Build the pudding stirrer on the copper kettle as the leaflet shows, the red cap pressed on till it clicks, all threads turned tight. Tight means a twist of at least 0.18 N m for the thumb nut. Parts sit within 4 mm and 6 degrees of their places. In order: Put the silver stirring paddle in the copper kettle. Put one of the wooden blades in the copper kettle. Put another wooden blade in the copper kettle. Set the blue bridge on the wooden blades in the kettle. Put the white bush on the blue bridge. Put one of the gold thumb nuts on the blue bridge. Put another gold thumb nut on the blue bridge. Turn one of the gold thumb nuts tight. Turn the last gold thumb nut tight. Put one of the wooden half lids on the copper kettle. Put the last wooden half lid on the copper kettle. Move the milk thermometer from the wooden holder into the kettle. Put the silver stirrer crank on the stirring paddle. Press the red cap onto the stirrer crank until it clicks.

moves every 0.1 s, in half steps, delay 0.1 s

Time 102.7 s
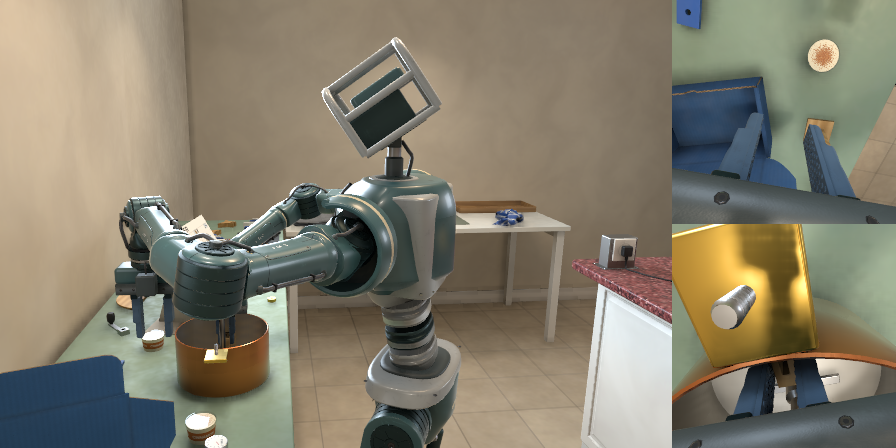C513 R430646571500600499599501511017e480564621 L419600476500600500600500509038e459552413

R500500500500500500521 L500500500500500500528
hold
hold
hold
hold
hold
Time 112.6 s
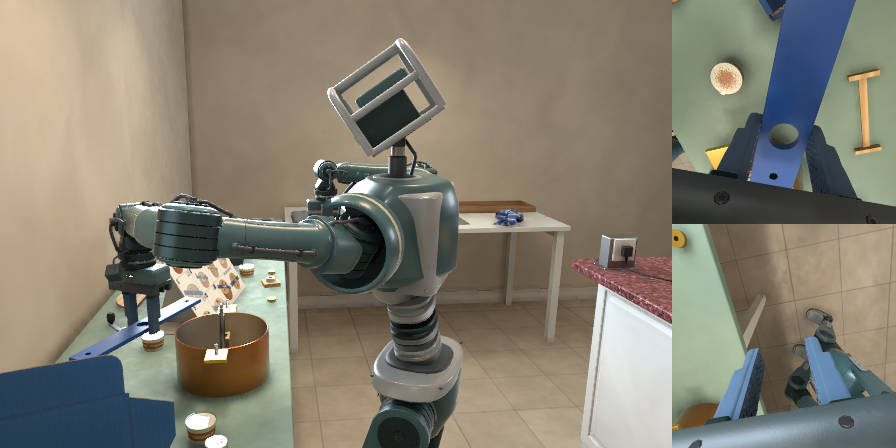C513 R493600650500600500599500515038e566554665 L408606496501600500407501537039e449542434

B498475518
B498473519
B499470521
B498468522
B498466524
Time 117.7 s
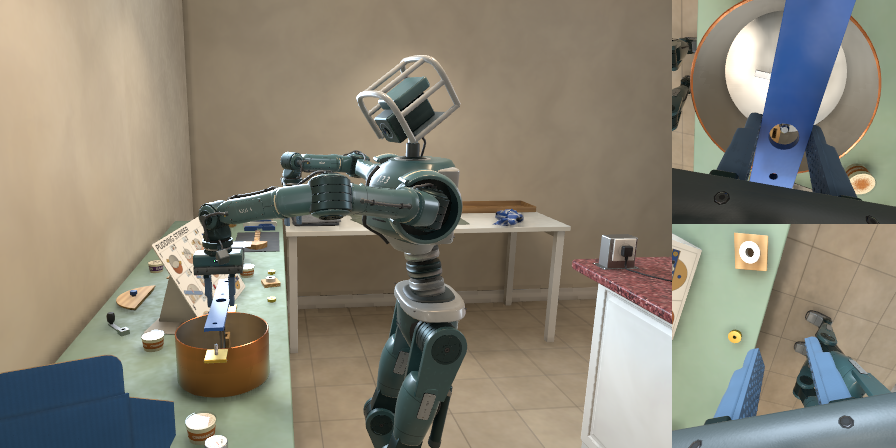C513 R464600710500600500580500559038e521554758 L432619554501600501400501491039e496545520

L500532500
L500516500
hold
hold
hold
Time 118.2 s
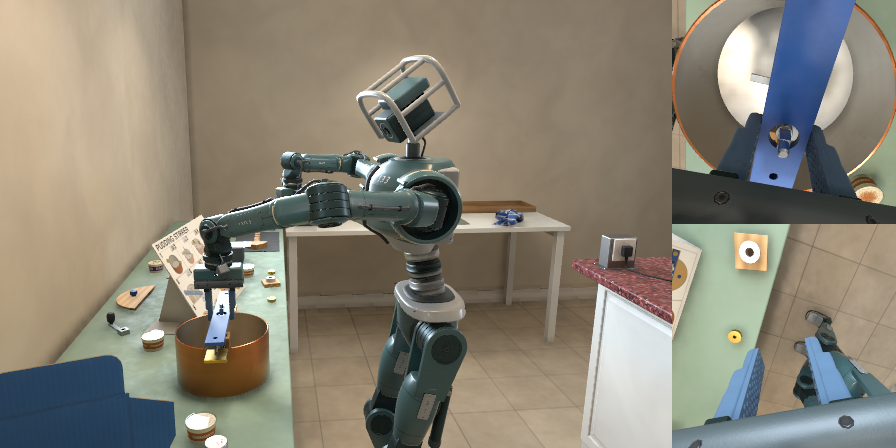C513 R464600710500600500580500559038e521554758 L432624554501600501400501491039e495548520

hold
L502500496
L502504494502500501500e503496497
L503510497
L500510500
L500512500
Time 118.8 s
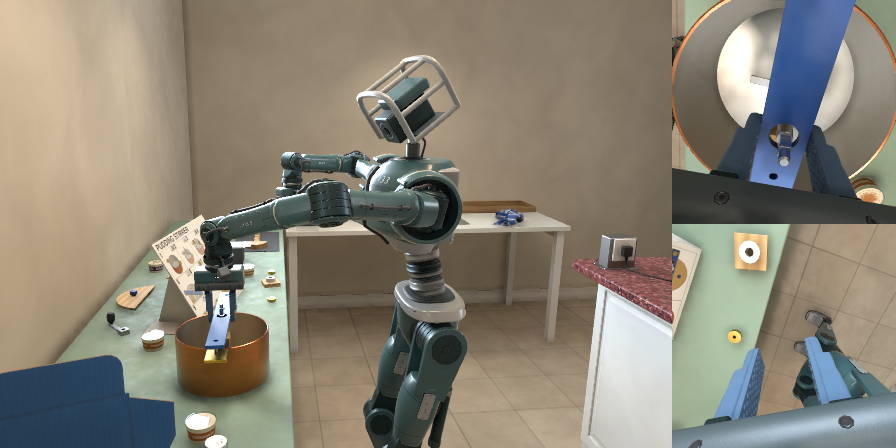C513 R464600710500600500580500559038e521554758 L433626554501600502400501491039e496548520

L500510500
L500506500
hold
hold
hold
L500506500
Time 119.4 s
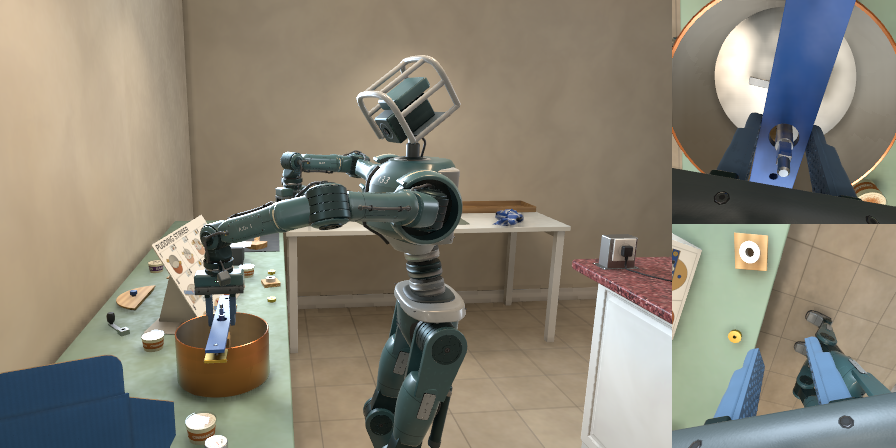C513 R464600710500600500580500559038e521554758 L432628554501600502400501491039e495549520

L500512500
L500518500
L500518500
L502514501
L500510500
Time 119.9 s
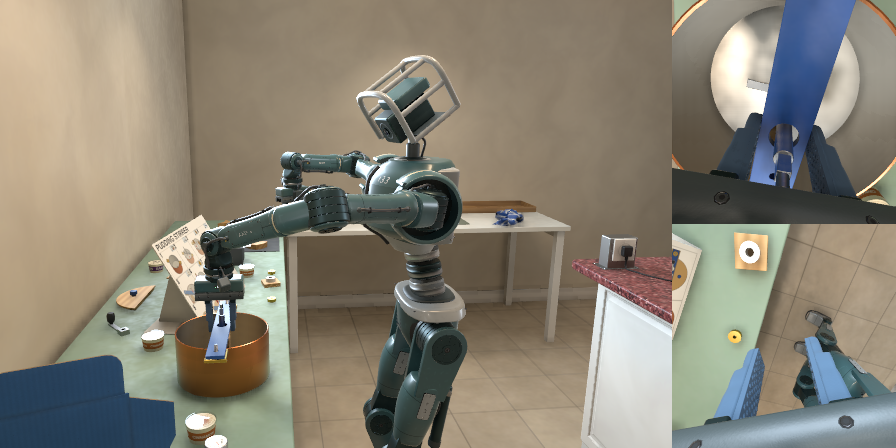C513 R464600710500600500580500559038e521554758 L432632553501600502400501491039e495551520

hold
hold
hold
L502506501503502499520
hold
hold
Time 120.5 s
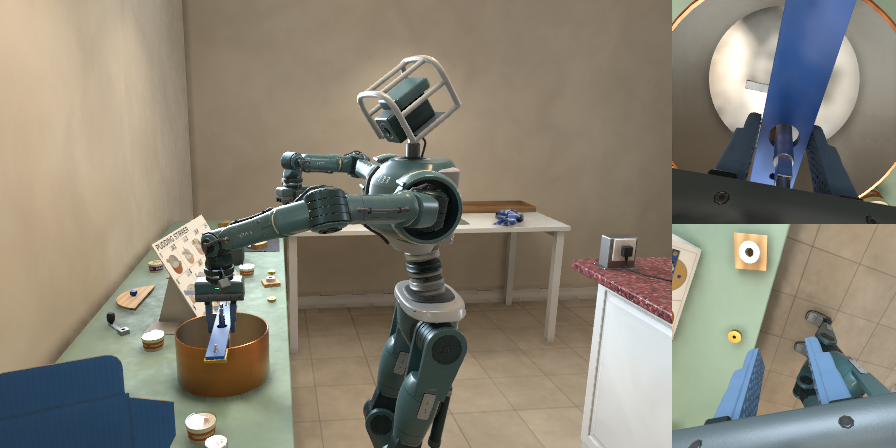C513 R464600710500600500580500559038e521554758 L433633554501600502400501492050e495551520

hold
hold
L500500500
R497500497 L500492500
R494500493 L500480500
R493500491 L500454500
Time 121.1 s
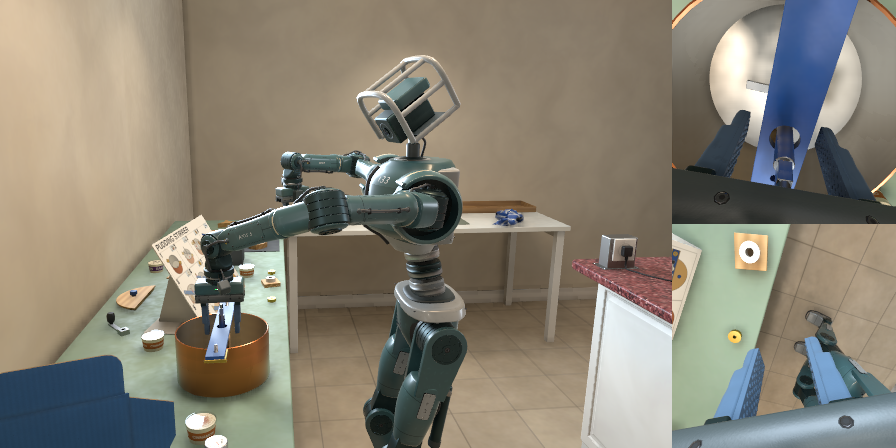C513 R463600710500600500580500559038e520554758 L433632554501600502400501492059e495550520

R491500490 L500428500e510460498
R492500492 L500406500
L502398501
L504416526498508499500
L508450569498524499500
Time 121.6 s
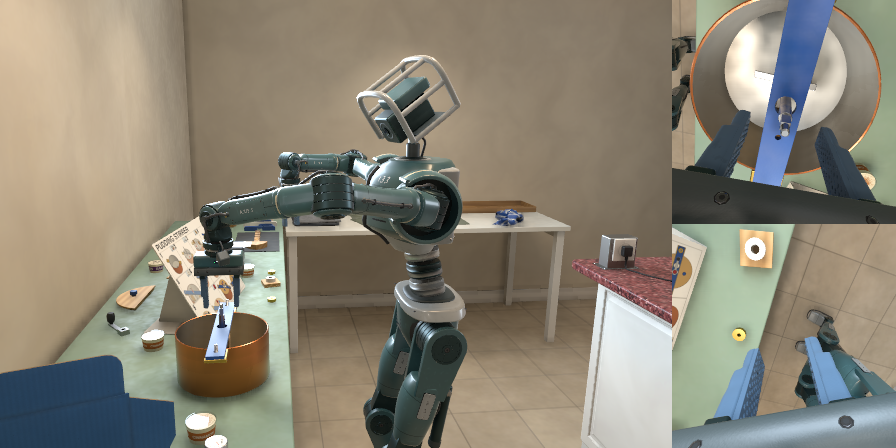C513 R462600708500600500580500559038e518553757 L433611554500600502400501492059e498540520

R500500500 L511492602498538499500
L511522618498544499500e459500554
L511538622500544500500e456506562
L513544623500546500500e456512568
L513546623499546502500
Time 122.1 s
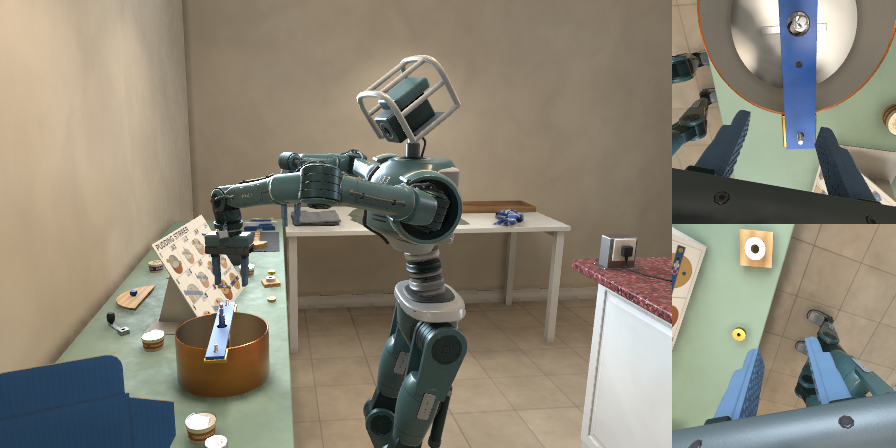C513 R462600708500600500580500559038e518553757 L435613581501600501403501526059e488541534

L512548620499544502500
L510550619499544502500
L511552618500544500500e469530589
L512552609502540501500
L509548595502534501500
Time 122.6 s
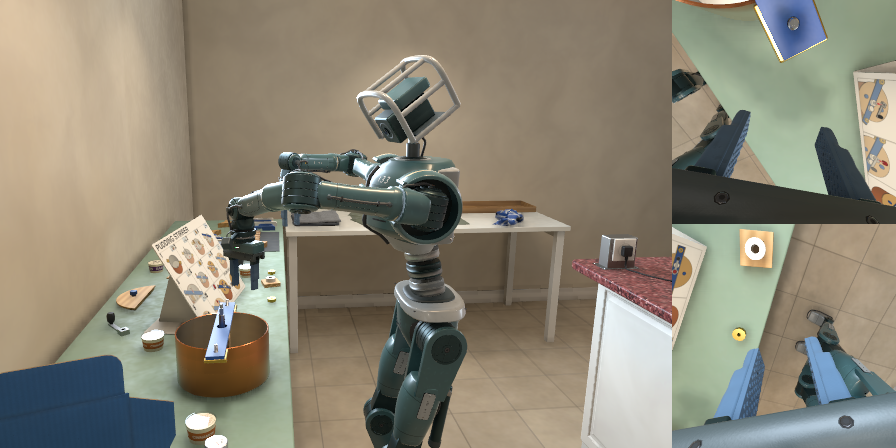C513 R462600708500600500580500559038e518553757 L439626612501600500422501562059e479549556

L506536572501526503500
L504524547499518502500
L502512525500510500500
hold
L499500502
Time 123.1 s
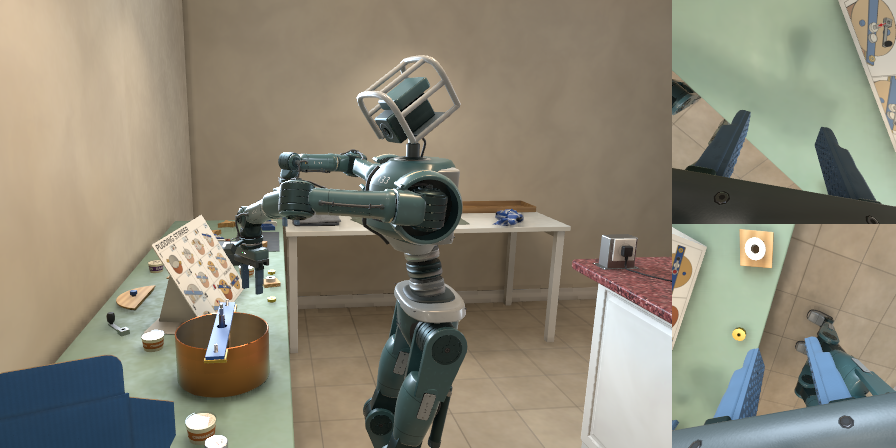C513 R462600708500600500580500559038e518553757 L440633627500600500434500575059e477554566

L500500500
hold
E506500
E522500
E537500
E538500
